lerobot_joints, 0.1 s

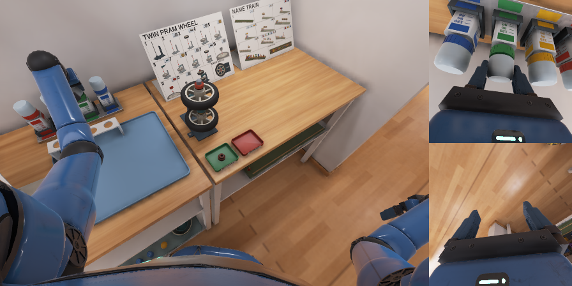R joints 56 27 78 0 -105 -56, 367 -642 711, 0 0 -100, 0 100 0, 94. L joints 37 50 68 -2 -83 3, 657 660 928, 44 37 -82, -64 76 0, 52. Torso joints 532. Base. Head 7 55. Camera 102 9 1447, 57 7 -82, 12 -99 0
{"right_j1.pos": 56.1, "right_j2.pos": 26.9, "right_j3.pos": 77.7, "right_j4.pos": 0.0, "right_j5.pos": -104.6, "right_j6.pos": -56.1, "right_grip.pos": 100, "left_j1.pos": 37.1, "left_j2.pos": 50.4, "left_j3.pos": 67.8, "left_j4.pos": -1.6, "left_j5.pos": -83.4, "left_j6.pos": 2.8, "left_grip.pos": 56, "t1.pos": 532.2, "forward.pos": 0.0, "left.pos": 0.0, "turn_left.pos": 0.0, "pan.pos": 7.1, "tilt.pos": 54.9}

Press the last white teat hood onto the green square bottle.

{"right_j1.pos": 56.0, "right_j2.pos": 26.9, "right_j3.pos": 77.8, "right_j4.pos": -0.1, "right_j5.pos": -104.7, "right_j6.pos": -56.0, "right_grip.pos": 100, "left_j1.pos": 37.2, "left_j2.pos": 49.9, "left_j3.pos": 67.0, "left_j4.pos": -1.6, "left_j5.pos": -82.0, "left_j6.pos": 2.8, "left_grip.pos": 45, "t1.pos": 532.2, "forward.pos": 0.0, "left.pos": 0.0, "turn_left.pos": 0.0, "pan.pos": 7.0, "tilt.pos": 54.9}
